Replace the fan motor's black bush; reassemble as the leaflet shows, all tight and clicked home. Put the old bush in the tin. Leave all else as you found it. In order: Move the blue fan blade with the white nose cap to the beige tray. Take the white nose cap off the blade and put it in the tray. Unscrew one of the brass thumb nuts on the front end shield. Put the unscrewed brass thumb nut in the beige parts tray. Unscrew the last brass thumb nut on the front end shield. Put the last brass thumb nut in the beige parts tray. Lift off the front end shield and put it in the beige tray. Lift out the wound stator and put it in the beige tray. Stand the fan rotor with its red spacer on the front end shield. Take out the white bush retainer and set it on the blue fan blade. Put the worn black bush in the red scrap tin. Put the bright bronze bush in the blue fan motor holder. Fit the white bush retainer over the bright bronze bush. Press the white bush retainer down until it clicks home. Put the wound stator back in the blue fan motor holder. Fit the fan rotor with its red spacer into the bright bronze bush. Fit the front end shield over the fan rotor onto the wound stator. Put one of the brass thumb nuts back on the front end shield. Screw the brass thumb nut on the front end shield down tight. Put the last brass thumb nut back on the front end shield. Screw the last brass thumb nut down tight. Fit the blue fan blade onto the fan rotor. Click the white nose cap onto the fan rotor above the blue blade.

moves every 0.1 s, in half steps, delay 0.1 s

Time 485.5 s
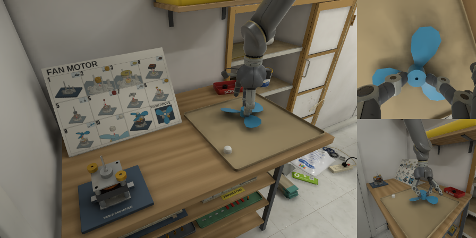C533 R559608432500600504514496599032t500472676i530604672m500527678r470604672e585462371

R432464445500496500500t500509497i500495502m500486495r500496502
R426464442498494498500r500500499e465466466
R425464439498494498500i500497501m500486496r500501499e463468464
R425466439500494500500t500508498i500496502m500488497r500498501
R423466439500494500500r500495502
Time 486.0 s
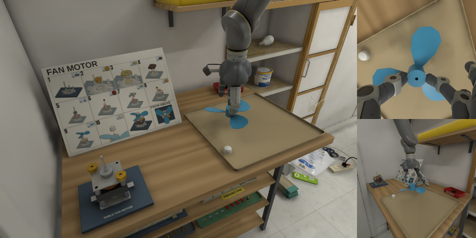C533 R539598416501600505509495599031t500472676i530598675m500526678r470601673e574452361

R423466439498494500500r500496502
R423470437498496500500m500487496r500497501
R423470439500496500500r500498501
R423470439500494500500t500509497m500486495
R423470437498494500500m500486496
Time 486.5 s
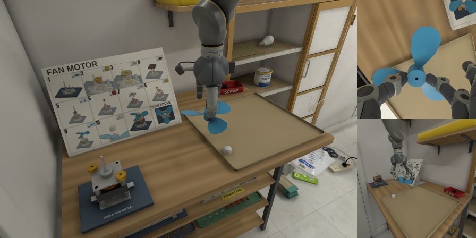C533 R517589399500600505504495600032t500472676i530595677m500527678r470596676e563446349

R423472437498494500500m500488496r500499500
R423472439500494500500t500508498
R421472439500494500500
R421474437
R421474437498496500500
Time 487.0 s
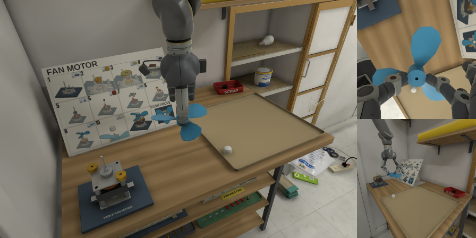C533 R495582382501600504499496600032t500472676i530595677m500527678r470594676e553444338

R423474437498494500500t500509497m500486496e472504471
R421476437500494502500t500508498m500488497e472506471
R421476437500494502500e469510467
R421478437500494500500e465516466
R423480439500494500500e465518468
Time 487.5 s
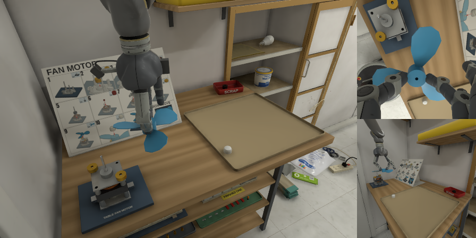C533 R473575365500600504494496600032t500472676i530595677m500527678r470594676e544447329

R426484442e466522470
R434486447500496502500
R444492455500496500500
R453496464500496500500
R470508475
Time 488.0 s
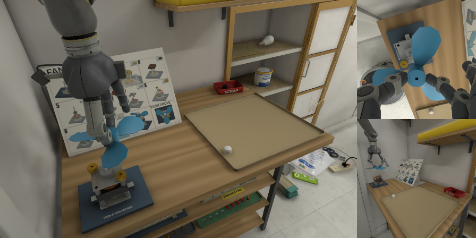C533 R454571350500600504490496599032t500472676i530595677m500527678r470594676e535453322

R482518485500498502500
R493520495
R498514500
R500506500
hold
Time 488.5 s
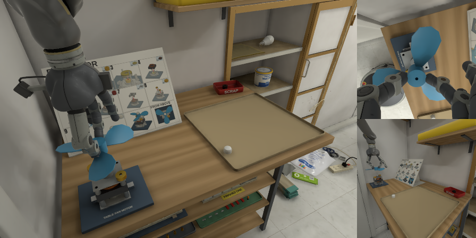C533 R451575347500600504489496599032t500472676i530595677m500527678r470594676e533457322

hold
R500504500
R500508500500500498500
R500510500
R500510500
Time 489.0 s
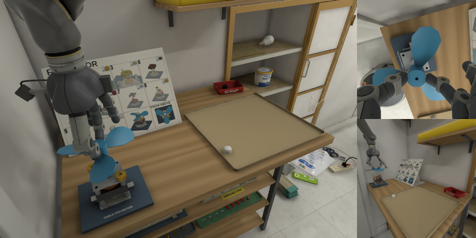C533 R451577347501600504489497599032t500472676i530595677m500527678r470594676e532458321

R500508500
R502506500
R502506500
R500506500
hold
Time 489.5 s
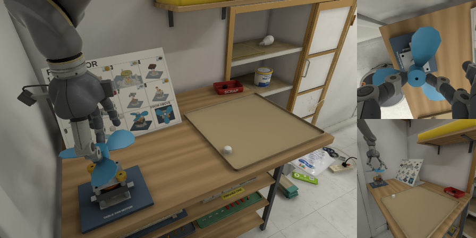C533 R451579347501600504489496599032t500472676i530595677m500527678r470594676e532459322

hold
hold
hold
R502508500
R502516500
R500524502
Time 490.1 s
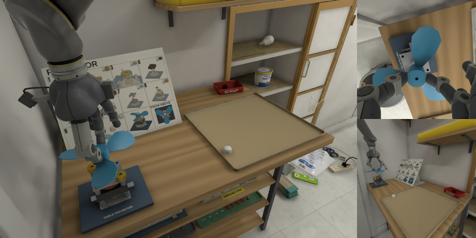C533 R451580347501600504489496599032t500472676i530595677m500527678r470594676e532459322

R500528502
R500526500
R500520500
R500514500502500500500
R500508500
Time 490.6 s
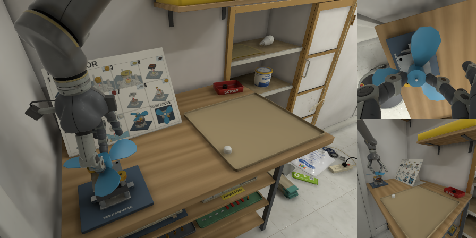C533 R451587347501600504489496599032t500472676i530595677m500527678r470594676e530464322

hold
R502502500t500509497m500486495
hold
Rt500511497m500483495
Rt500513496m500481494
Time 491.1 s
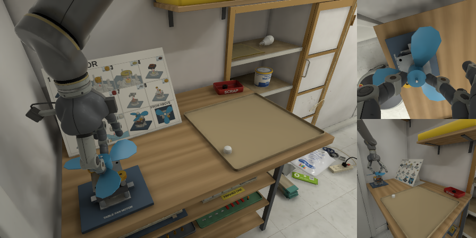C533 R451588347501600504489496599031t500472676i530595677m500526678r470594676e530464322

Rt500510497m500486496
Rt500503499m500495499
R500502500500502500500t500499500m500501500
R500498500t500497500m500502500
R500494500t500496500m500503500
R502482500500498500500t500495500m500504500
R506472503t500492500i500515492m500508500r500514493
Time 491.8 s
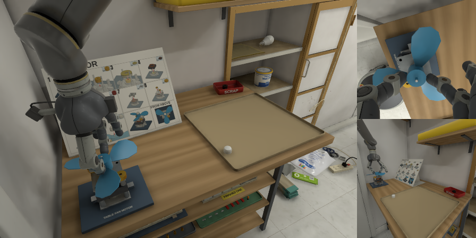C533 R451586347501600504489496599038t500468676i530595677m500530678r470594676e530463322

R521468509i500520488r500520489
R538472518i500521487r500522486
R560482530i500516489r500516489
R579496537i500512491r500512491
R591508541r500508494
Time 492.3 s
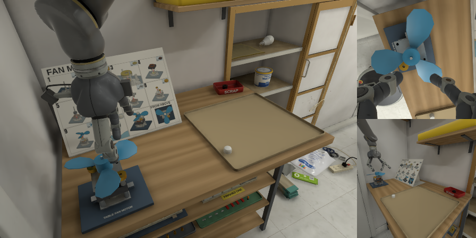C533 R464581353500600505489495599052t500461676i530621660m500537678r470621661e538452325

R592516543i500503497
R592520543i500502498e541474535
R592524543500502500500i500503497e541478537
R592528543i500505496
R590530543
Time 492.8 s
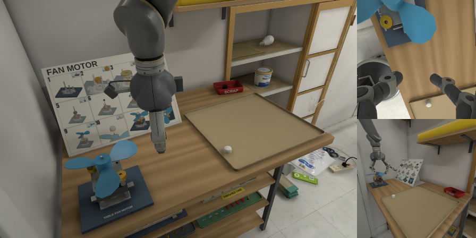C533 R489587365500600505489495599052t500461676i530622659m500537678r470624657e549444334

R588532543i500503497
R588534543
R589536541
R589538541
R585540540
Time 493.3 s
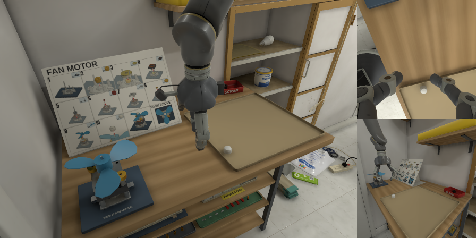C533 R514596376500600505489496599052t500461676i530625657m500537678r470624657e558444343

R579540537502500500500
R570538531
R559534526
R545532521
R532528517
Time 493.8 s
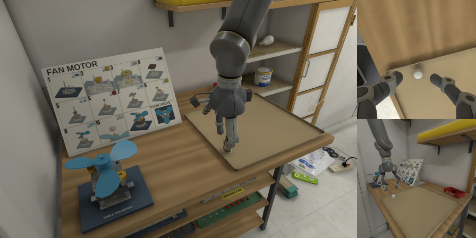C533 R532607384500600505489495599052t500461676i530625657m500537678r470624657e564448352

R519520509
R510512504
R502506500
R500502500
hold
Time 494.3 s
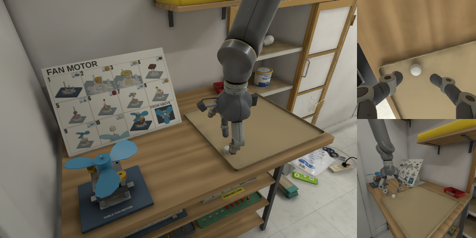C533 R535610386500600505489495599052t500461676i530625657m500537678r470624657e564451354

hold
R500506500t500504500m500496500
R498514500t500505500m500495500
R498522502t500505500
R500524502t500505500m500495500
R500522500t500505500m500495500
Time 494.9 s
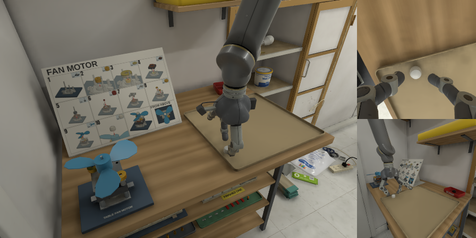C533 R534614386500600505489495599042t500466676i530625657m500532678r470624657e562454355

R500516498t500505500m500495500
R500508500t500505500m500495500
Rt500505500m500495500
R500500500500500502500t500505500m500495500
Rt500505500m500495500
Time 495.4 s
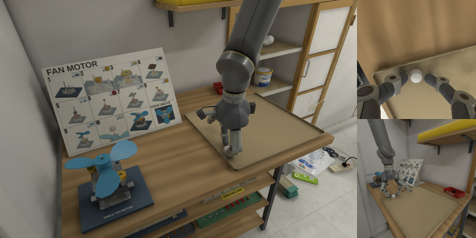C533 R534617386500600505489495599028t500473676i530625657m500524678r470624657e561456356

Rt500505500m500495500
Rt500505500m500495500
Rt500505500m500495500
Rt500502499i500499501m500497499
Rt500507497i500495504m500489495r500498502
Rt500512495i500493506m500481492r500494505
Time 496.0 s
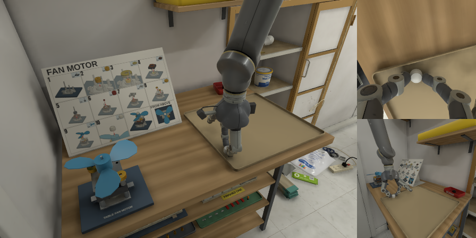C533 R534617386499600505489495599019t500477676i530624658m500520678r470624658e562456356

Rt500514494i500493506m500479491r500491508
Rt500514495i500492506r500491507
Ri500492506r500492506
R500494500i500492506r500492506
R498486500i500492505m500480492r500492505
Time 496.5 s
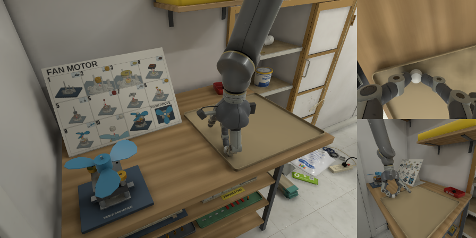C533 R534616386499600505489495599017t500478675i530612667m500518677r470612667e562456356

R489474494i500492505r500492505
R476466488i500492505r500496502
R457460479i500492505r500495503
R440454472i500492504r500495503e485474467
R426452466500498498500e480476462
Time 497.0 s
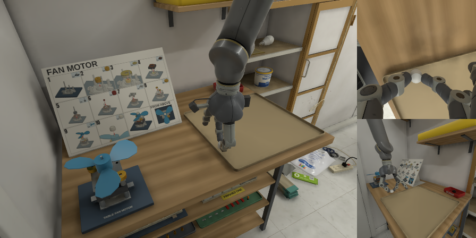C533 R527608382499600505489495599017t500478675i530602673m500518677r470604672e561451352

R419452463
R415452460i500496501r500498501
R415454460500498500500
R415456460
R413456460
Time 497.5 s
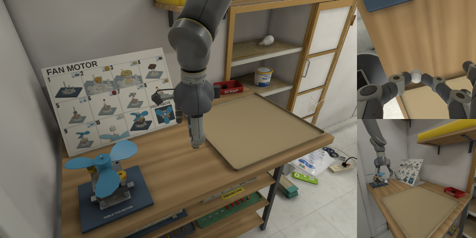C533 R502594371500600506488494599017t500478675i530594676m500518677r470600675e553444338

R413458460498498500500
R414460458
R414462458
R412464457500498502500
R411464459
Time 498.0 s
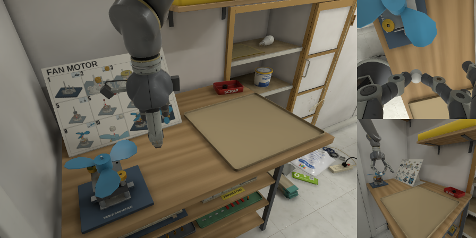C533 R477582360499600505487495599017t500478675i530594676m500518677r470600675e545446329

R413466460500498500500
R419472463
R426478466
R438486472
R449492476500498502500
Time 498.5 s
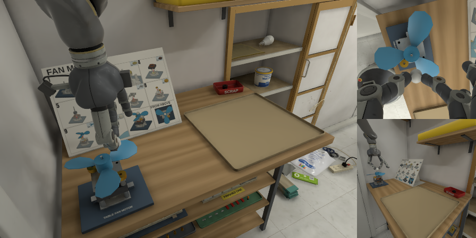C533 R456575350500600505486495599017t500478675i530594676m500518677r470600675e536453322

R466506484
R481518491
R492520497
R498514500
R500506500
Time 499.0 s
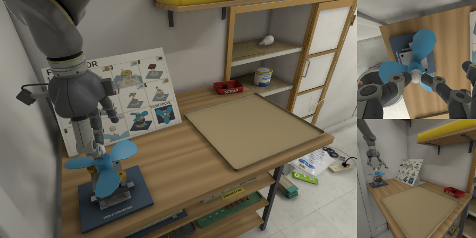C533 R451579347499600504485495599017t500478675i530594676m500518677r470600675e532458321

hold
hold
R500502500
R502506500
R502508500
R500508500
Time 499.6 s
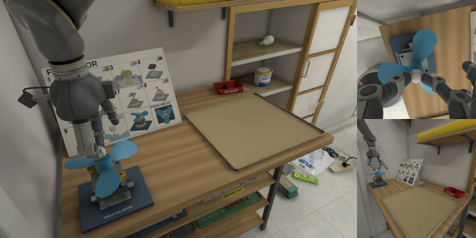C533 R451580347499600505485495599017t500478675i530594676m500518677r470600675e532458321

R500506500
R500506500
R502506500
R500504500
R500502500
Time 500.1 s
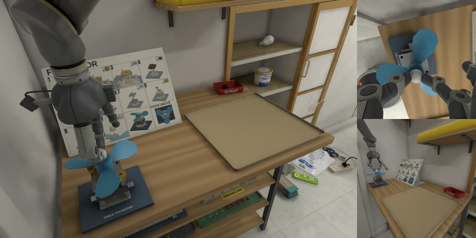C533 R450582347499600505485495599017t500478675i530594676m500518677r470600675e531460321

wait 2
Rt500517493i500502500m500476489
Rt500525489m500464481
R500502500t500526488m500461479
R500506500t500526488i500499500r500499500
R502508500t500526488
R502510500r500499500
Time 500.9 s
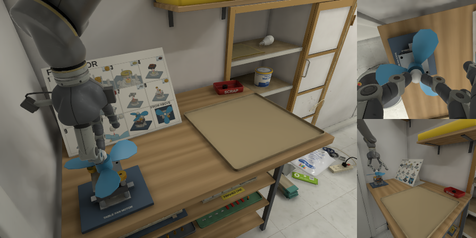C533 R450583347499600504485495599015t500479675i530595676m500518677r470599675e531460322

R500512500r500497501
R500516500
R502518500500500498500
R502518500
hold
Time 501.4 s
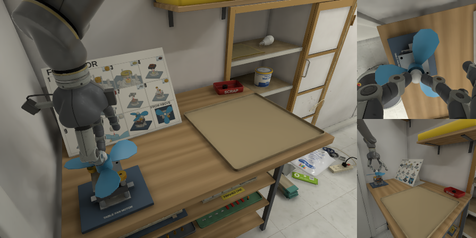C533 R451583347499600505485495599015t500479675i530595676m500518677r470596676e531461321

hold
R500514500
R500510500
R502506500e503502509
R502500500
R500496502
R500494500
